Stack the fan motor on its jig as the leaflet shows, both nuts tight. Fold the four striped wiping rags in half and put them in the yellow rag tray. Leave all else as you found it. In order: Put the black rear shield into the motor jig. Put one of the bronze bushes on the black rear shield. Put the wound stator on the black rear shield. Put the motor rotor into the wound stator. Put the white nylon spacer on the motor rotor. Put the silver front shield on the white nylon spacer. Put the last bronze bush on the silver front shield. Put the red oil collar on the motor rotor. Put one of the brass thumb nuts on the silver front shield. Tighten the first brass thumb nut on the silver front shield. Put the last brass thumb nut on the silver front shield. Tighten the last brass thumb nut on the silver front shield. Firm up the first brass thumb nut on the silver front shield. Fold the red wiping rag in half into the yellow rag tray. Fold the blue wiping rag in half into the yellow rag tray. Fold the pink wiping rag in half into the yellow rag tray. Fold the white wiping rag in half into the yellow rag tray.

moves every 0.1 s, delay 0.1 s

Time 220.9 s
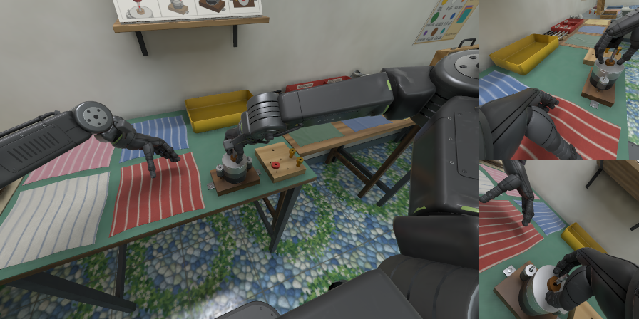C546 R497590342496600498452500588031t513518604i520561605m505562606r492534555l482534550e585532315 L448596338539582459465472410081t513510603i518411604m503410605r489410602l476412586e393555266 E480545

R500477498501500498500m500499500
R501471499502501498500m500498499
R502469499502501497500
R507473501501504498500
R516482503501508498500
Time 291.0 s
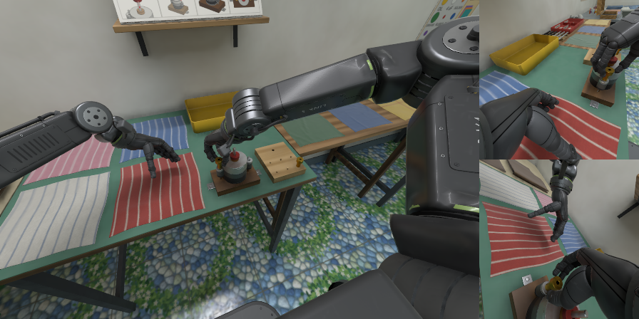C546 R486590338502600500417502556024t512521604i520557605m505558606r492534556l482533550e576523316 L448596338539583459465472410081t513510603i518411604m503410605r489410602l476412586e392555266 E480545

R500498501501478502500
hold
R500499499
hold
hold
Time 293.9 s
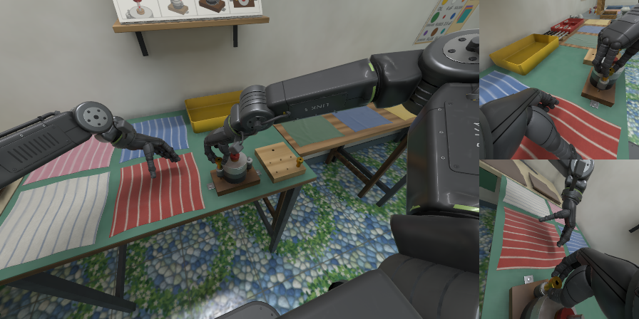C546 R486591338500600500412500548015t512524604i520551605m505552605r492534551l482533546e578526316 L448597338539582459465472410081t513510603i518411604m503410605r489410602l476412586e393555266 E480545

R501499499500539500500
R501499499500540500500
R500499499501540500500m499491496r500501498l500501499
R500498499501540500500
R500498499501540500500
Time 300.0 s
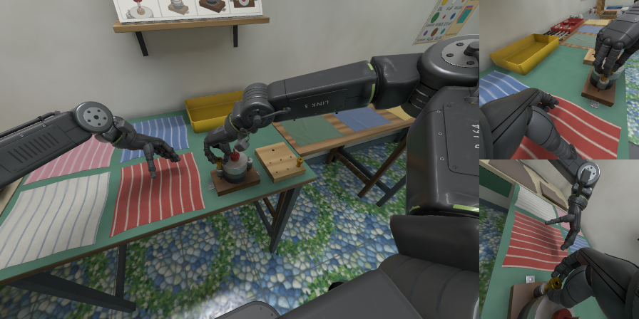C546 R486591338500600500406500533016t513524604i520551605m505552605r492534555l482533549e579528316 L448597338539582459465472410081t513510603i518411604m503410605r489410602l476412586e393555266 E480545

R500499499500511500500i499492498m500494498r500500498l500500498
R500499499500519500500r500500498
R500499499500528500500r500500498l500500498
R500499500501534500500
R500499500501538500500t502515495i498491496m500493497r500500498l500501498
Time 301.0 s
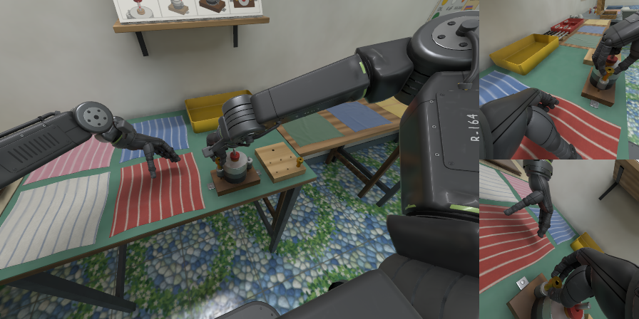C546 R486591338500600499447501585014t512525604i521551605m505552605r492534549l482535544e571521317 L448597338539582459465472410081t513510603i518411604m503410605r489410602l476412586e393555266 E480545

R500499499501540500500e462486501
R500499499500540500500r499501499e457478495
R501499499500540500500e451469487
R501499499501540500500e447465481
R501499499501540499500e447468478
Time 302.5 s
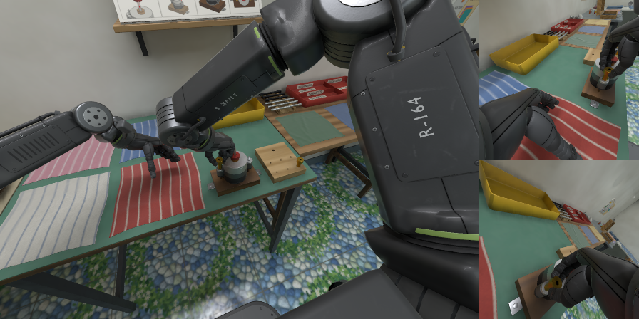C546 R486591338500600500565500576014t512525604i521551605m505552605r491536547l482535543e534506308 L448597338539582459465472410081t513510603i518411604m503410605r489410602l476412586e393555265 E480545

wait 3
R501499500
hold
hold
Rt501509498i499495499m500496499
Rt500501500i500501500m500500501
Rt500499500m500501500
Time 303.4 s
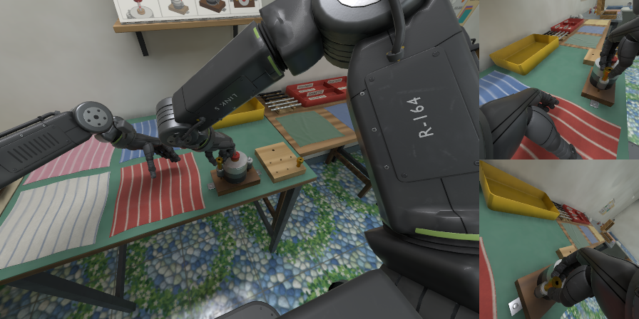C546 R486590339500600500566500575016t512523605i521552606m505553606r491536547l482535543e534506309 L448597338539582459465472410081t513510603i518411604m503410605r489410602l476412586e393555266 E480545

Rt500499500i500502500m500502500
R501499499t500498500i500502500m500502499
Rt501498500i500503500m500503500
Rt501497500i500503500m500503500
Rt500499500i500504500r500499501l500500501
Rr500498503l500499503
Rt500501500m500501500
R501499500500494500500
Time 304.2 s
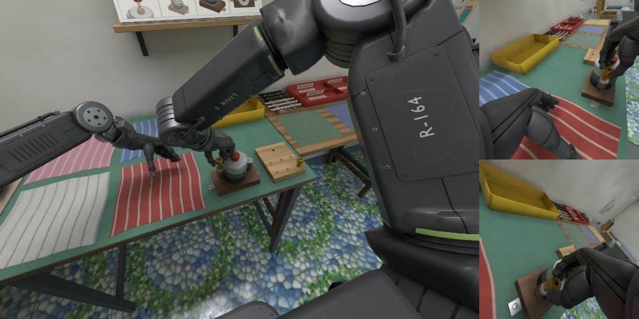C546 R486590338500600500566500575024t513520605i521557605m505557605r491535548l482534544e534506309 L448597338539582459465472410081t513510603i518411604m503410605r489410602l476412586e393555266 E480545

R501499500500484500500r500500501e508496499
R501499500500471500500
R501500499500459500500i499500500r500500502l500500501
R501500499500449500500
R501500498499444500500l500500501e554511512
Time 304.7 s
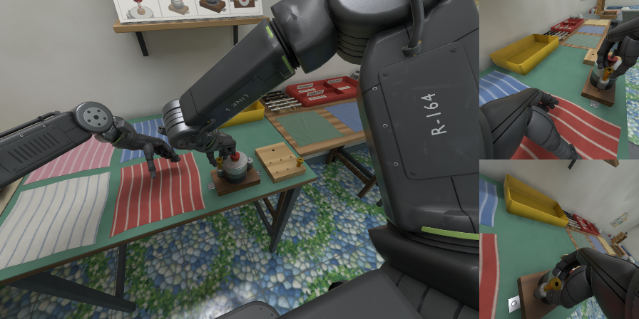C546 R487590339500600500546500589024t513521605i521558605m505558605r491534551l481534546e538504308 L448597338539582459465472410081t513510603i518411604m503410605r489410602l476412586e393555266 E480545

R500499498499442500500r500500502l501500501e566527521
R500499498500441501500e572540523
R501499499500441501500l500500501e571546520
R501499499501441501500r500500502l500500501
R502499499501441501500l500500501
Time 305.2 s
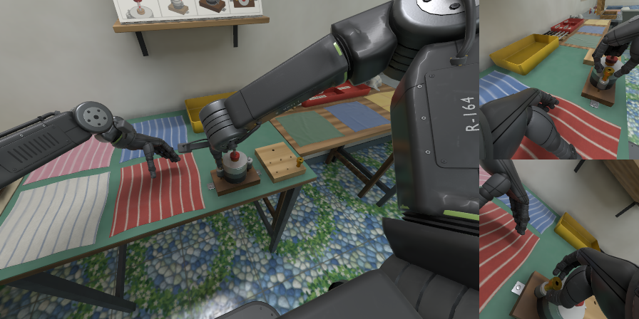C546 R486590338501600499472501596024t513521605i520558605m505558605r491534553l482534548e561512314 L448597338539582459465472410081t513510603i518411604m503410605r489410602l476412586e393555266 E480545

R501499500501441501500
R501499500500445502500l500500501
R500498501500452502500
R500498501500464503500
R499498500500478502500
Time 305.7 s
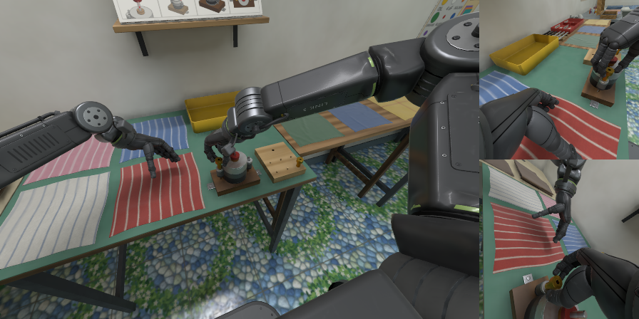C546 R486591338502600500414502551024t513521605i520558605m505558605r491534555l482534549e577522315 L448596338539583459465472410081t513510603i518411604m503410605r489410602l476412586e392555266 E480545

hold
Rl501499500
R500499499
hold
Rl500500501
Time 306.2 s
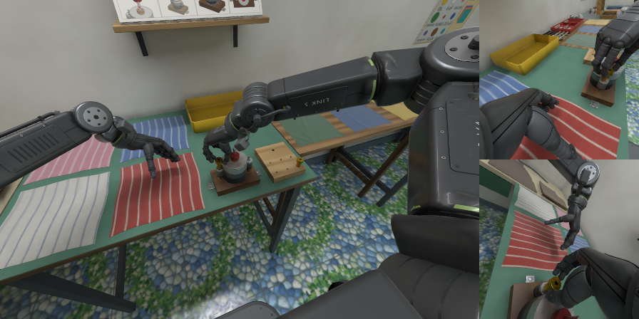C546 R486590338500600500406500533024t513521605i520558605m505558605r491534555l482533550e579525316 L448596338539582459465472410081t513510603i518411604m503410605r489410602l476412586e393555266 E480545

hold
Rt500506500i500495500m500495500
hold
Ri500494500m500495500
Rt500500499i500494500m500494500
Rt500506498i500497499m500497499
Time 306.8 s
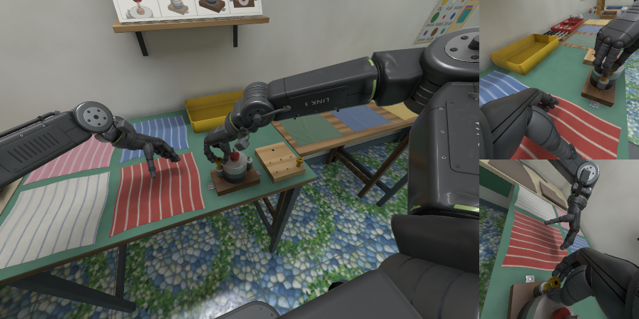C546 R486590338500600500406500533018t513523605i520554606m505554606r491534555l482533550e579525316 L448596338539582459465472410081t513510603i518411604m503410605r489410602l476412586e392555266 E480545

Rt501513496i499495498m500495497r500500498l500500498
Rt502521494i498493497m499493496l501500498
Rt502521493i498492497r500500497
R500499499501503500500t502519494m499492497l501501498
R500500499500510500500i499491497r500500498l501500498e499501501
R500500499500519500500r500500498e497500501
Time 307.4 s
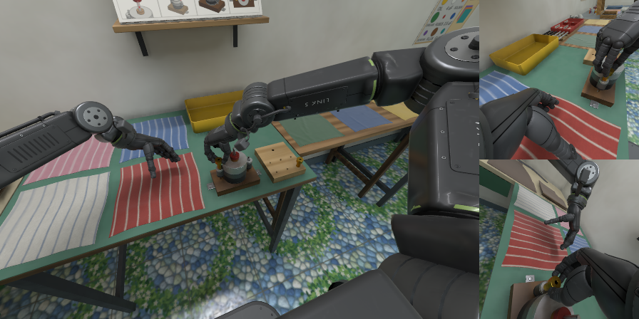C546 R486590338500600500406500535014t512525604i520553605m505552605r492534552l482533548e579525316 L448596338539583459465472410081t513510603i518411604m503410605r489410602l476412586e392555266 E480545

R500500499500528500500t503516495i499492497m500494497r500500498l500500498
R500499499500535500500t503514496i499493498m500495498r500500498l500500498
R500499499501538500500t504515495i498492497r500500498
R500499499501540500500t504517494i498491497m500494497r500501498l500500498
R499499500501540500500t504518494i498490497m500493497
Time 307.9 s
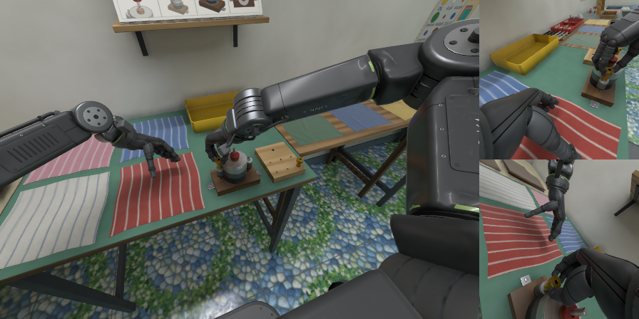C546 R486590338500600499426501568014t512526604i520553605m505552605r492533550l482533545e576523316 L448596338539582459465472410081t513510603i518411604m503410605r489410602l476412586e393555266 E480545

R499499500501540500500
R499499500501540500500r500501499l500501499
R499499500501540500500e463485502
R500499500501540500500e460481499
R500499499500540500500e454473493
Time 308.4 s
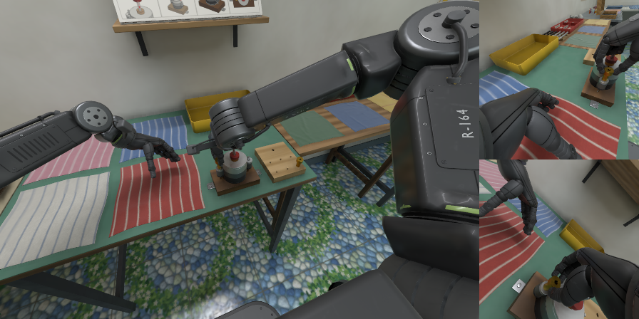C546 R486590339500600500471500596014t512525604i520552605m505551605r492535548l482534543e566520318 L448596338539583459465472410081t513510603i518411604m503410605r489410602l476412586e392555266 E480545

R500499500500540500500r500501499l500501499e451471489
R500499500500540499500e448468483
R500499500501540499500e446469479
R500499500501540499500e450478481
R500499500501540500500
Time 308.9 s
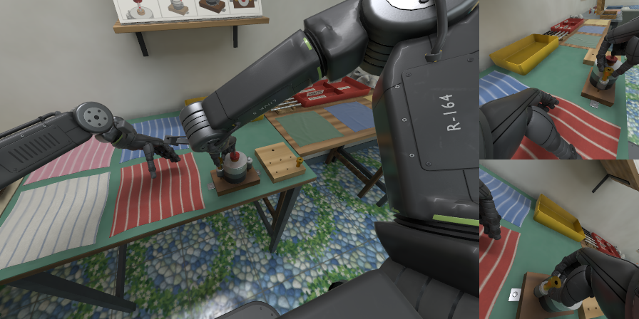C546 R486591339500600499518501598014t511525604i520552605m505551605r492536547l481535542e548509313 L448597338539582459465472410081t513510603i518411604m503410605r489410602l476412586e393555266 E480545

R500499500500538500500e464496491
R501499500500533500500e468497491
R501499500500525499500t506519494
Re483497493
hold
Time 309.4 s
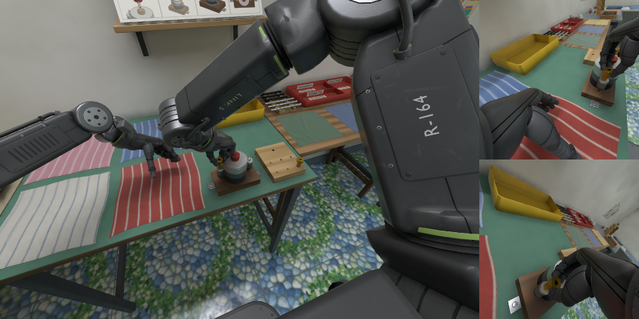C546 R487590339500600500563500578014t511525604i520552605m505551605r492536547l481535542e535505309 L448597338539582459465472410081t513510603i518411604m503410605r489410602l476412586e393555266 E480545

R500499500500503500500
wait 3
Rt503510498i499495499m500497499
Rt500499500i500499500m500499500
Ri500501500m500501500
Rt500499500i500502500m500502500
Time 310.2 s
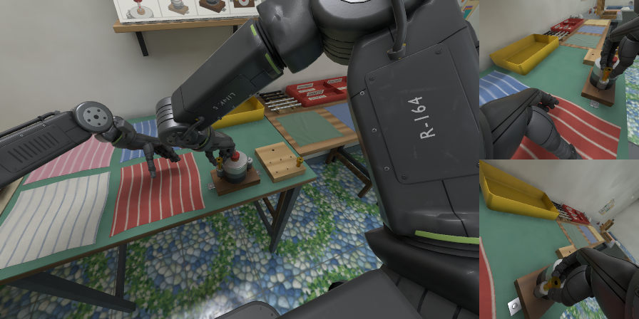C546 R487590338500600500566499575016t511524605i520552606m505551605r492536547l481535542e532504307 L448596338539582459465472410081t513510603i518411604m503410605r489410602l476412586e393555266 E480545

Rt501499500i500503500m500503500
Rt501498500i500503500m500503500
Rt501497500i500503500m500504500
hold
Rm500501500
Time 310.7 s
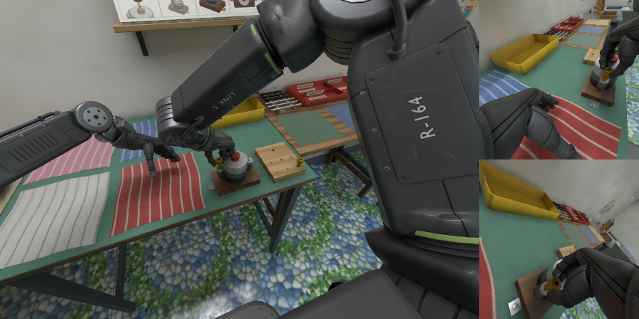C546 R486590338500600500566500575023t512520605i520556606m505556605r492536547l481535542e533504307 L448597338539582459465472410081t513510603i518411604m503410605r489410602l476412586e393555266 E480545

hold
R501500500500494500500
R501500500500484500500
R501500500500471500500
R501499499500458501500t500501500m500501500r500499502l500500501
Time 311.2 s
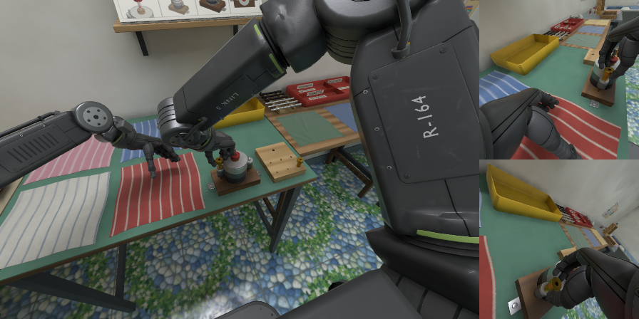C546 R487590339501600500559500581025t512519605i520557606m505556605r492536547l481535542e534504307 L448596338539582459465472410081t513510603i518411604m503410605r489410602l476412586e393555266 E480545

R501499499500449501500r500498505l501498504
R501499498500444500500m501501500r500500504l500499503e556512515
R501499498500442500500t501501500r500499503l501498505e568530524
R501499498500441500500r500500502l500499503e574544527
R501500499500442501500l500500503e571547521
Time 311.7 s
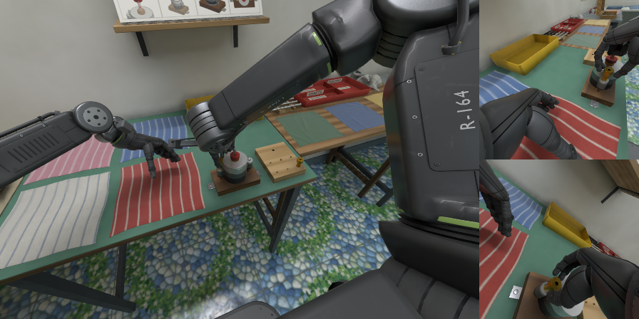C546 R486590338501600500495501600024t512520605i520557606m505557605r492535551l482533547e550506311 L448597338539582459465473410081t513510603i518411604m503410605r489410602l476412586e393555266 E480545

R502499500500442501500r500500502l500500501
R501499500500441501500l500500501e554537505
R501499500500441501500r500500502l500500501
R501499500501445502500
R501499500501452502500
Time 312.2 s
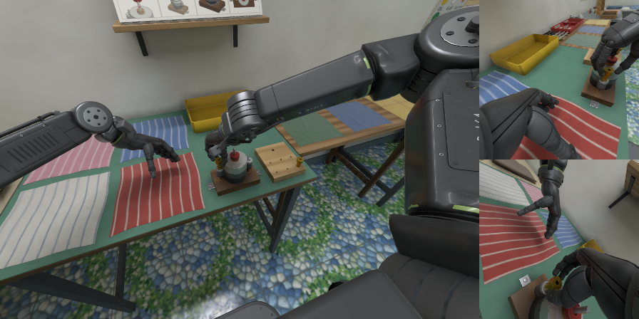C546 R486590338502600499426502567024t513520605i520557606m506557605r492534554l482533549e573520316 L448596338539583459465472410081t513510603i518411604m503410605r489410602l476412586e392555266 E480545

R500498501501464503500r500500501l501500501
R500498500500478502500
R499499500
hold
R500500499
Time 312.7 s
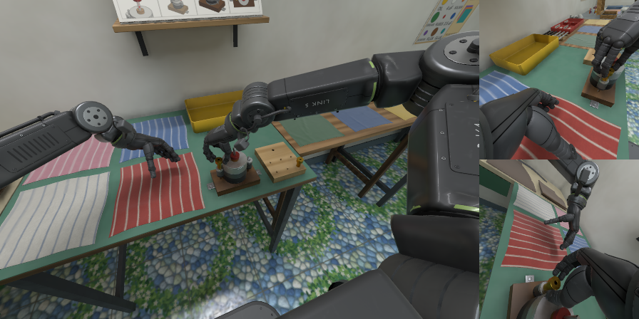C546 R486590338500600500406500533024t513520605i520557606m506557605r492534555l482533550e579527316 L448596338539582459465472410081t513510603i518411604m503410605r489410602l476412586e392555266 E480545

hold
hold
Rt500507500i500494500m500495500
hold
Ri500494500
Rt500501499m500495500
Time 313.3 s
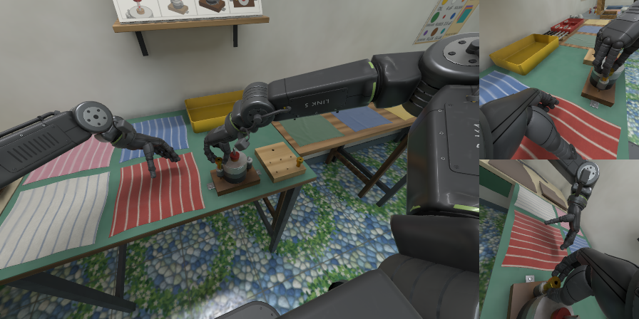C546 R486590338500600500406500533017t513524605i520553606m506553605r492534555l482533550e579527316 L448596338539583459465472410081t513510603i518411604m503410605r489410602l476412586e392555266 E480545

Rt500507498i499496499m500498499
Rt501514496i499493498m499495498r500500498l500500498
Rt502521493i498490496m499493496
Rt502522493r500500497
R500499499500503500500i498490496m500493497l500500498
R500499499500510500500r500500498
R500499499500519500500t501520493r500500498l501500498
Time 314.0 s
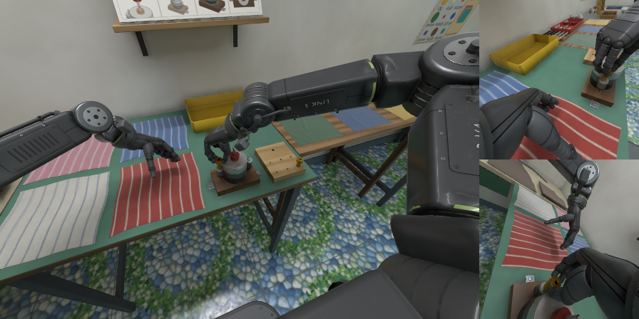C546 R486590338500600500406500534014t513525605i520552605m505552605r492534552l482533548e579527316 L448596338539583459465472410081t513510603i518411604m503410605r489410602l476412586e392555266 E480545

R500499499500528500500r500500498l501500498
R500499499500535500500
R500499500501538500500t503520493r499500498l500500498
R500499500501539500500
R500499500501540500500
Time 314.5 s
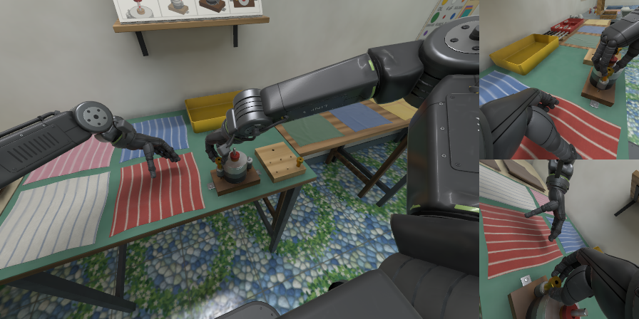C546 R486590338500600500426501568014t511526605i520552605m505552605r492534550l483533545e576523316 L448596338539582459465472410081t513510603i518411604m503410605r489410602l476412586e393555266 E480545

R500499500501540500500m500492497r500501498l500501499
R500499500500540500500e467488504
R500499500501540500500
R500499500500540500500e462486501
R500499500501540500500t504520493r500501499l500501499e457479495
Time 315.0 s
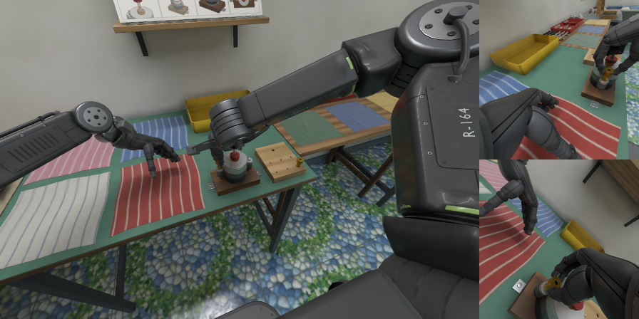C546 R486590338500600500471500596014t511525605i520552605m506552605r492535548l482534544e566519317 L448597338539582459465472410081t513510603i518411604m503410605r489410602l476412586e393555266 E480545

R501499500500540500500e452472488
R501499500501540500500e449469483
R501499500500540500500e446468478
R501499500501540500500e449475478
R501499500500540500500
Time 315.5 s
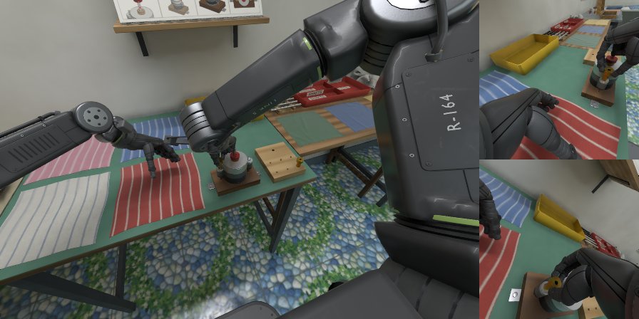C546 R486591339500600500523500597014t512525605i520551605m506552605r492536547l482535543e549509313 L448597338539582459465472410081t513510603i518411604m503410605r489410602l476412586e393555266 E480545

R501499500500538500500t505520493
R501499500500533500500e470500494
R501499500500525500500
hold
hold
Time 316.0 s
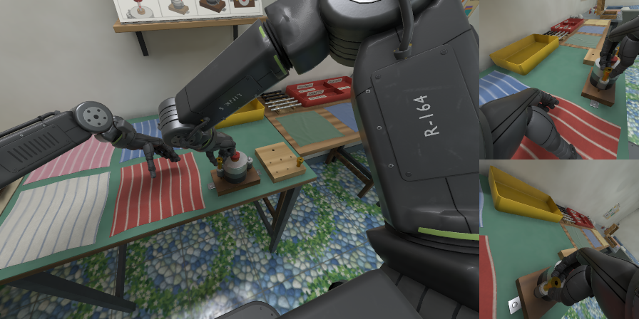C546 R487590339500600500563500578014t512525605i520551605m506552605r492536547l482535543e535505309 L448596338539582459465472410081t513510603i518411604m503410605r489410602l476412586e393555266 E480545

R501499500500503500500
hold
hold
hold
Rt503511497i499496499m499496498
Rt501500500i500499500m500499500
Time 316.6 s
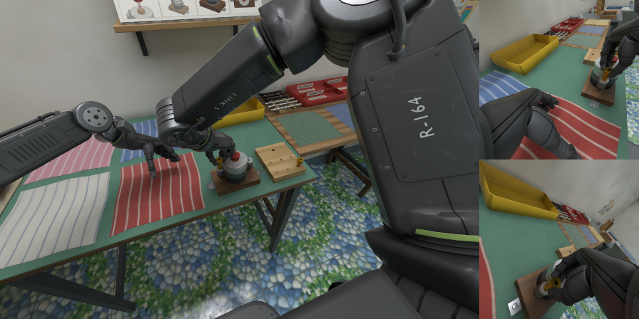C546 R487590339500600501566499575014t512525605i520551605m506552605r492536547l482535543e533505308 L448596338539582459465472410081t513510603i518411604m503410605r489410602l476412586e393555266 E480545

Rt500499500i500501500m500501500
Rt500499500i500502500m501502500
Rt500499500i500503500m500503500
Rt501498500i500503500m500503500
Rt501497500i500504500m500504500
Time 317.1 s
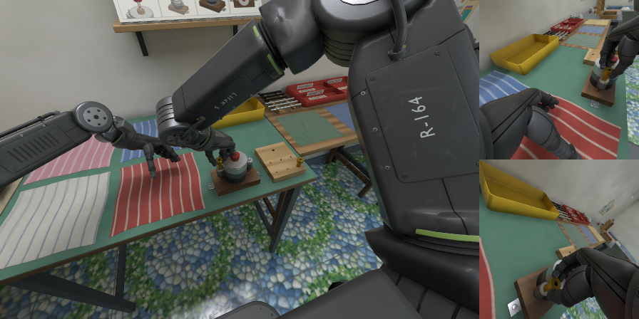C546 R487590339500600501566499575020t511521605i520554605m506554605r492536547l482535543e533505308 L448597338539582459465472410081t513510603i518411604m503410605r489410602l476412586e393555266 E480545

hold
Rt500499499r500498502l500500502
Rt500501499r500499505l500500503
R501500499500494500500r500499505e501498499
R501500499500484500500
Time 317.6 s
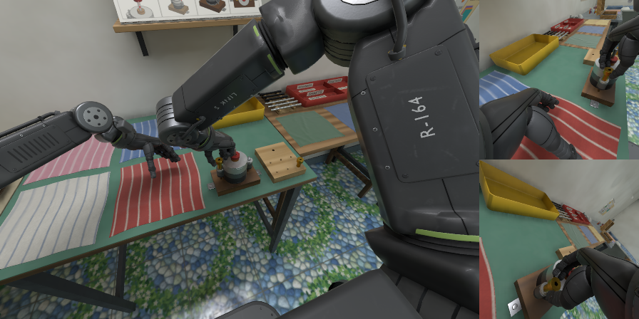C546 R487590339500600500566500575025t512520604i520557605m506557605r492534550l482535545e533505308 L448597338539582459465472410081t513510603i518411604m503410605r489410602l476412586e393555266 E480545

R501500499500471500500l500499501
R501499500500458500500r500500502l501498503
R501499499500449500500
R500499498499444500500t500501500e556513515
R500499498500442500500r500500502l500500501e568531524
